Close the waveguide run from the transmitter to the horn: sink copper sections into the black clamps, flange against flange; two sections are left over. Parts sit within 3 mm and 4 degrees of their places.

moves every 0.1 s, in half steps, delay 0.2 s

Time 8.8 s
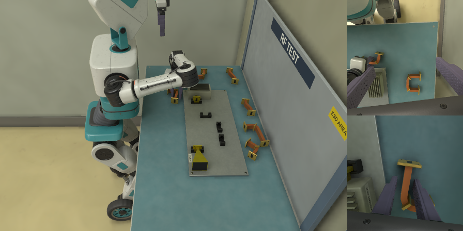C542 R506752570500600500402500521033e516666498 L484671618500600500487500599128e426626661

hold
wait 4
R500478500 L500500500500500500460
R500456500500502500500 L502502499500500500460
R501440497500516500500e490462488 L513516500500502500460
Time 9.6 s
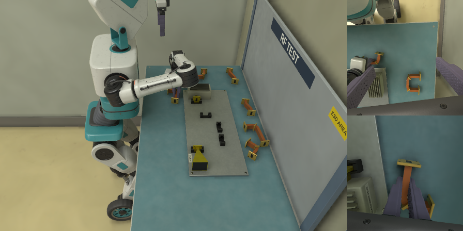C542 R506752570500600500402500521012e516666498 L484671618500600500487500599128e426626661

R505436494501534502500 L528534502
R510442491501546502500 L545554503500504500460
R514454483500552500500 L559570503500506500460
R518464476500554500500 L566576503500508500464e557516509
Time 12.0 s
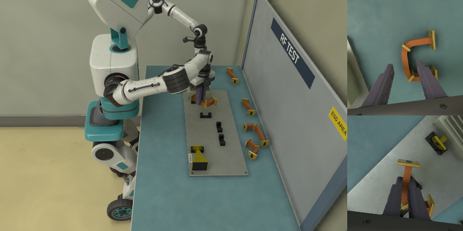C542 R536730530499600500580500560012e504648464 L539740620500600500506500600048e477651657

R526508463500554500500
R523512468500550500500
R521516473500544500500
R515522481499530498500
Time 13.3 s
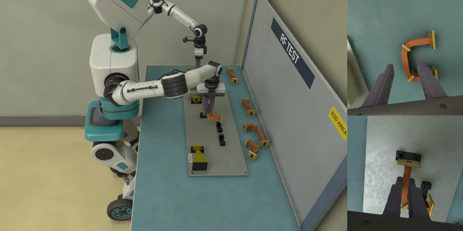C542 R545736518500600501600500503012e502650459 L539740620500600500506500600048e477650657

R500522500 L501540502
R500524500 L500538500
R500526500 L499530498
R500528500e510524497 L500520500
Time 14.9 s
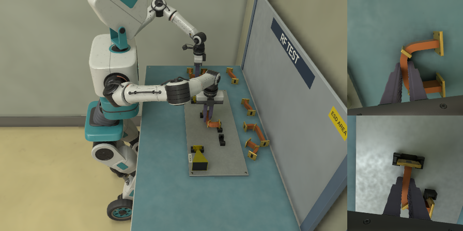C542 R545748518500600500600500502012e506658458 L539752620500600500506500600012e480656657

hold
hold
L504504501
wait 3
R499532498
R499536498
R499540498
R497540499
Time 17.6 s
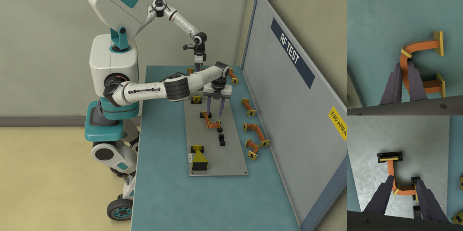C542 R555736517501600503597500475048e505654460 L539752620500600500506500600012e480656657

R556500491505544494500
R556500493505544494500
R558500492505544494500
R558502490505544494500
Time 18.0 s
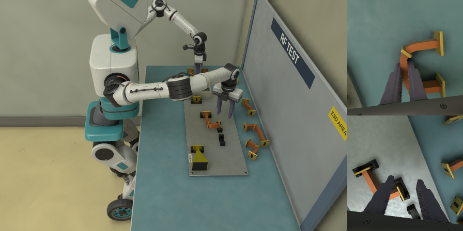C542 R567735515505600506583500444048e507656463 L539752620500600500506500600012e480656657

R560502490505544494500
R560500490505544494500
R558500490504544492500
R557502489502544493500
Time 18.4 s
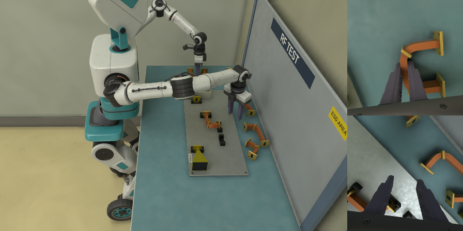C542 R580735513510599507559500419048e510658467 L539752620500600500506500600012e480656657

R557504489502544493500
R553508490502540493500
R548512492500536494500
R534516494500524494500
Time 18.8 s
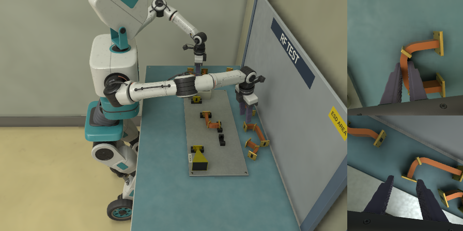C542 R593736510517598505529500404048e513662475 L539752620500600500506500600012e480656657

R520518496501512496500
R510512497499506498500
hold
hold
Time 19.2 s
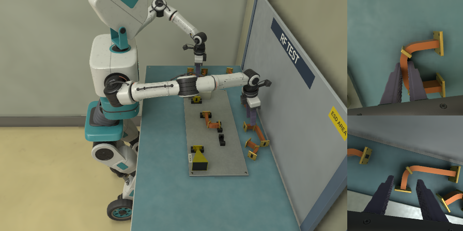C542 R599739508520598503513500401048e515666480 L539752620500600500506500600012e480656657

hold
R500514500
R501526502
R500538500
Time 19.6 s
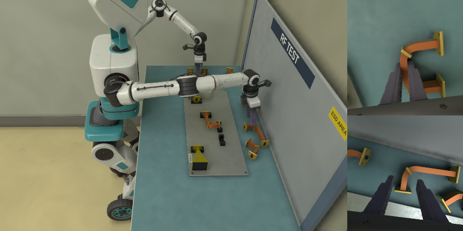C542 R599740509521598502512499401048e516666481 L539752620500600500506500600012e480656657

R502542499502498499500
R502538499
R501532502
R501520502
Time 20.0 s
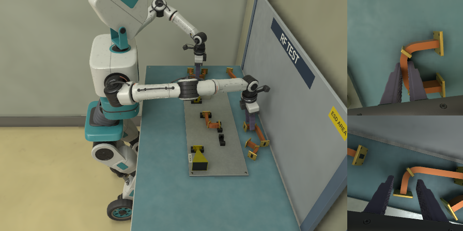C542 R600748509521598503513500401048e516670480 L539752620500600500506500600012e480656657

R500512500
R500506500
hold
hold
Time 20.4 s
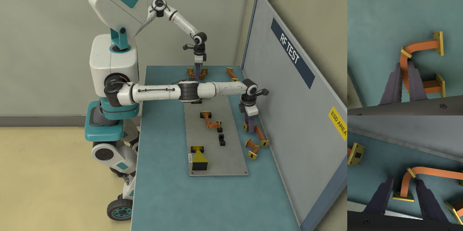C542 R600752509521598503513500401048e517672480 L539752620500600500506500600012e480656657

R500500500500500500460
R500500500500500500460
R500500500500500500460
R500500500500500500460
R502500499500500500477
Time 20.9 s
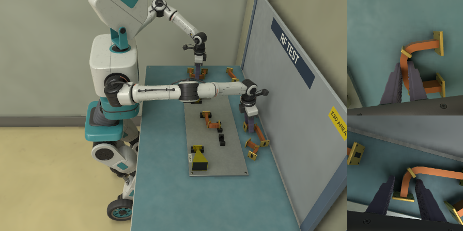C542 R599752509521598503513500401044e517672480 L539752620500600500506500600012e480656657

hold
R501500502
hold
hold
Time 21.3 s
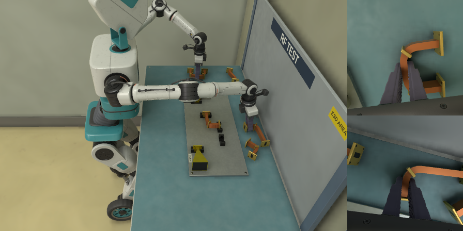C542 R600752509521598503513500401013e517672480 L539752620500600500506500600012e480656657

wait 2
R500478500
R500452500
R497420499
R489406497498498501500
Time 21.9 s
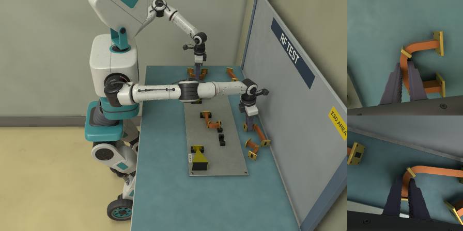C542 R599752509521598503513500401013e517672480 L539752620500600500506500600012e480656657

R462426493498488501500
R435462485500476500500
R423486474500464500500
R423496469500456500500
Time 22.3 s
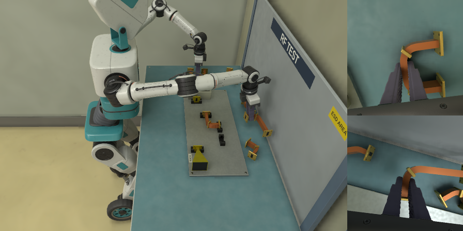C542 R596734508520598504517500402013e513662475 L539752620500600500506500600012e480655657

R423500467500452500500
R422500465500452500500
R424498463499452503500
R426500462499452503500
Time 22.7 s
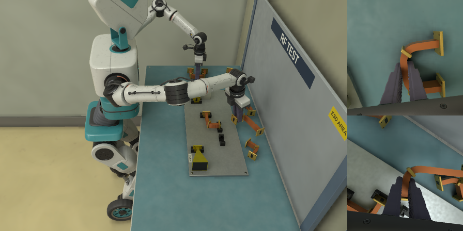C542 R578732502519598510547500412013e503657454 L539752620500600500506500600012e480656657

R427500462500452500500
R425498460500452500500e446516439
R425498460498452501500e445518446
R425500460498452501500e447524451
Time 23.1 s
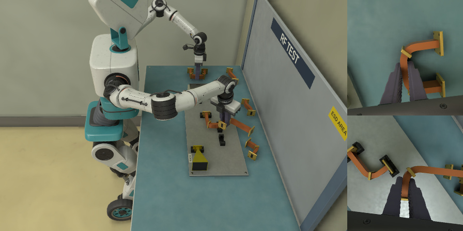C542 R562732494514598516576500435013e492660438 L539752620500600500506500600012e480656657

R425500460501452502500e446528454
R427502460501452502500
R429504461498456501500
R437508465498460501500
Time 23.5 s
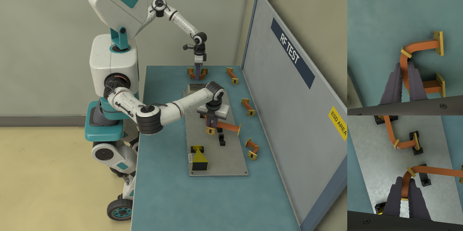C542 R545732485507598520594500467013e479665426 L539752620500600500506500600012e480655657

R454514474500470500500
R472518486501484502500
R487512493
R497502497500498500500
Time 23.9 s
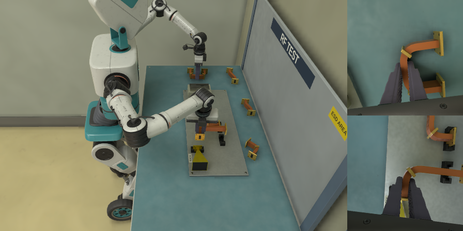C542 R531734477501598522600499496013e469673420 L539752620500600500506500600012e480655657

R502498499
hold
hold
hold
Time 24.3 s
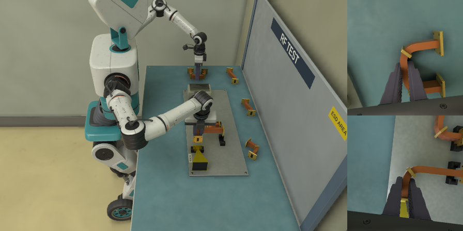C542 R529735476500598521600500500013e468674419 L539752620500600500506500600012e480655657

R500508500499500498500
R501518502
R501522502
R500522500501500497500
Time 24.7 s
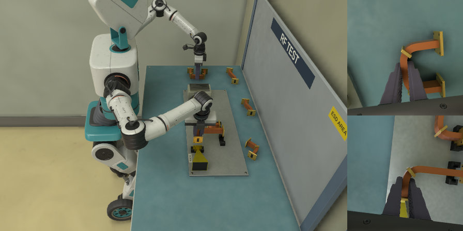C542 R530737477500598521600500499013e468674419 L539752620500600500506500600012e480655657

R501526497
R501528497
R500526500500500500500
R500526500
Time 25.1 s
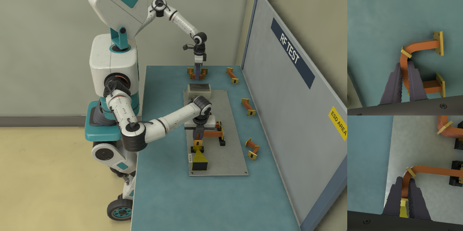C542 R530743476501598521600499499013e468675419 L539752620500600500506500600012e480655657

R498528501499500503500
R497538499500500506500
R496542499503500510500
R496544499502498512500
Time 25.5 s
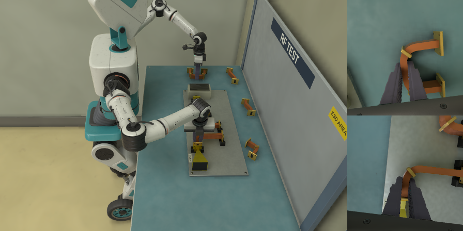C542 R530746476503598520600498499013e468676419 L539752620500600500506500600012e481655657

R497542497
R495546497
R495548497
hold
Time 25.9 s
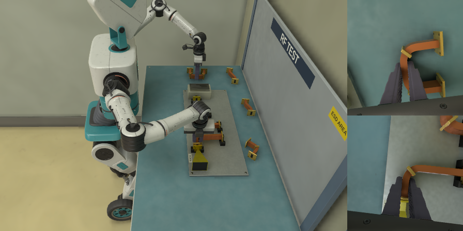C542 R530748476502598522600498499014e468677419 L538752620500600500506500600012e481656657

hold
R493548498
R492548496
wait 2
R496526499498500507510
R500506500500500500540
R501500502500500500540
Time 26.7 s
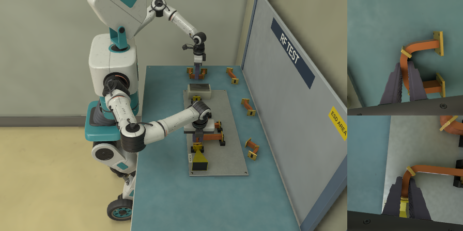C542 R530748476502598522600498499014e468677418 L538752620500600500506500600012e481656657

R501500502499500503540
R500500500499500504540
R499500498501500502540
R500500500500500500540
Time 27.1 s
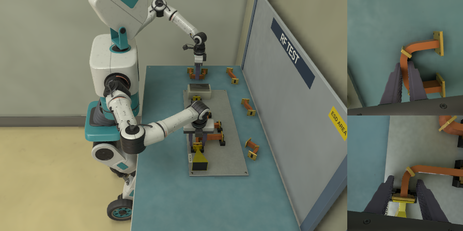C542 R530748477504598521600496498054e467678418 L539752620500600500506500600012e480656657

R500500500500500500538
hold
hold
hold
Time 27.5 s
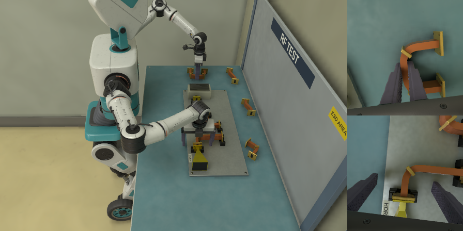C542 R530748477503598521600497498124e467678418 L539752620500600500506500600012e480655657

R500498500
R501482502
R501462502500498500500
R506452500496490501500
R513452500490480501500
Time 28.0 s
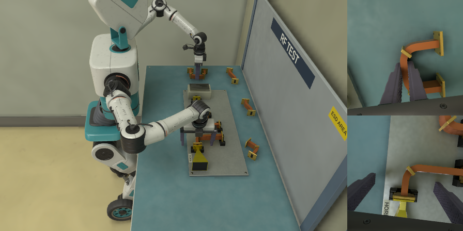C542 R530747476503598522600497498124e467677418 L539752620500600500506500600012e480655657

R524468503487474500500
R535486504485470500500
R539498503485468498500
R539502505485468498500
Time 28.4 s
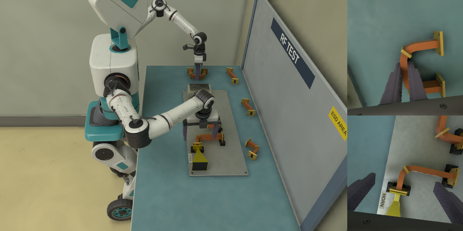C542 R533736477501599516599498511124e472672421 L539752620500600500506500600012e480655657

R537502503486470496500
R534506502488474495500
R526510502491482497500
R515514502495490497500
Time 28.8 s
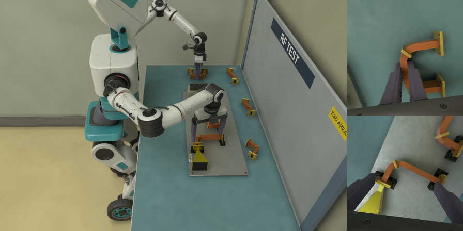C542 R541736478499600505594499535124e483667428 L539752620500600500506500600012e480655657

R506518500497496499500
R501522497
R499528498
R499538498
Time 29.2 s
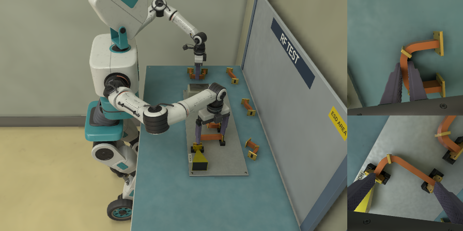C542 R545738478501600500590500544123e486666431 L539752620500600500506500600012e480655657

R497548497
R497556497
hold
hold
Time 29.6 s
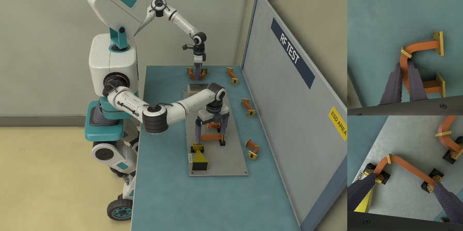C542 R545739478502600499590499544123e487667431 L538752620500600500506500600012e481655657

hold
R498504501502500499500 L504488499
R501474502 L504468499
R501446502499500498500e494478502 L504438499e487482504
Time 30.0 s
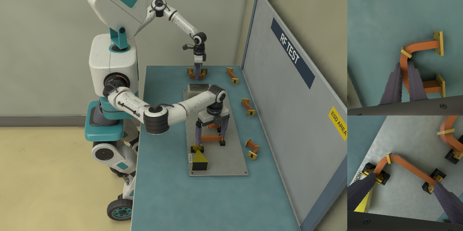C542 R545741477501600498590500544123e487667431 L539752620500600500506500600012e481656657

R498438501e495474504 L500418500
R500454500e494482502 L500418500
R502470499 L502430499
R500486500 L500448500
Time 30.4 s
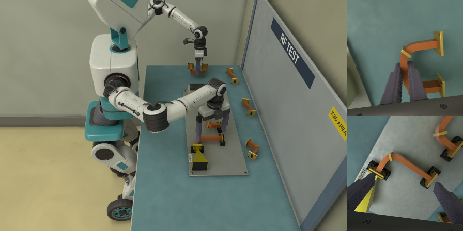C542 R545732477502600498590500544124e486664431 L539741620500600499506501600012e477652658

L500464500
L499482498
hold
hold
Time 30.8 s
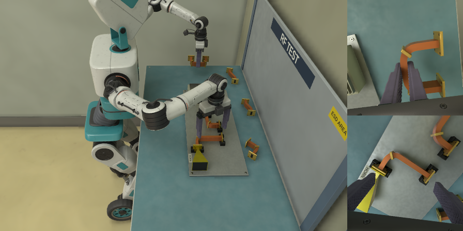C542 R545728477502600498590499544124e486663432 L539729620500600499506501600012e475647657

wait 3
L498498501
hold
L498498501
hold
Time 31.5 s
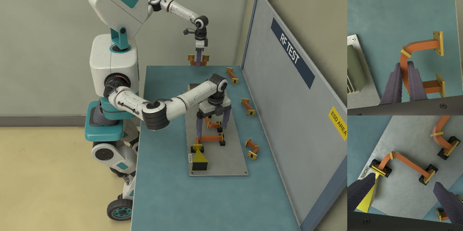C542 R545728477502600498590500544124e486663432 L539728620500600499506501600012e475647657

hold
B499500499
B493500489
B484500472
R494498495 L497496497 B474501456
L498496494 B469502448
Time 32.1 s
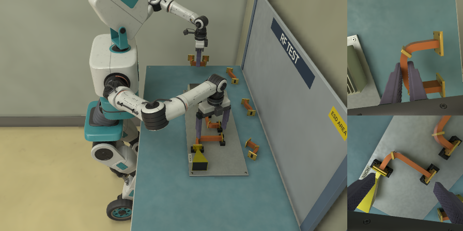C542 R544728476501600498590500543124e483663431 L539729619500600499507501600012e475647657

L499496498502502499500 B470501449
B476501458
B486501475
L501500502500498500500 B496500490
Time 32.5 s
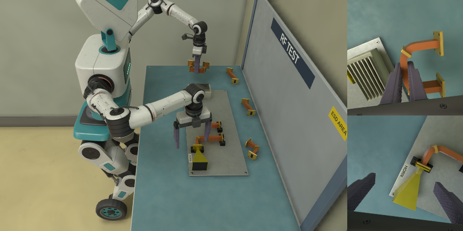C542 R518728457501600498596499530124e453663422 L535728599500600500523500597012e478647646

R505502503 L501502504 B501500493
R504502501 B501500485
B500500474
B500500465
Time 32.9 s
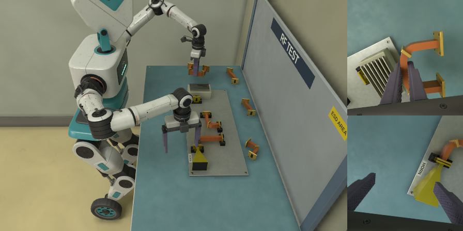C542 R510728452501600497597499524124e442663420 L534728593500600500527500596012e479647643

R497500499 L501498497 B500500456
L501498497 B500500448
R497500499 B500500442
B500500436
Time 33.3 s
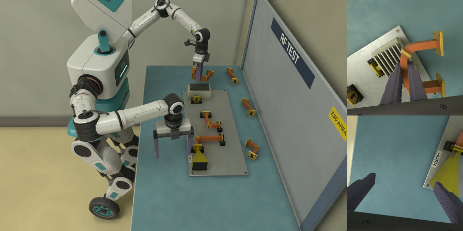C542 R500728442501600497599500514124e429663417 L538728579500600500537500593012e489647634

R499500498500502500500 B500500431
B500500427
L499498498 B500500424
R498500501 B500500422
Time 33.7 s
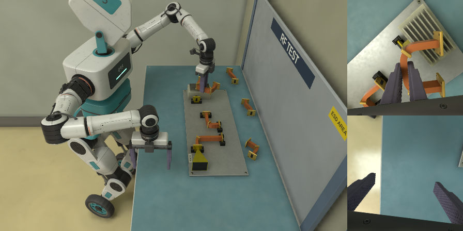C542 R477728425500600497600499494124e402663414 L542728552500600500555500584012e504647616

B500500421
B500500421
B500500423
B500500426
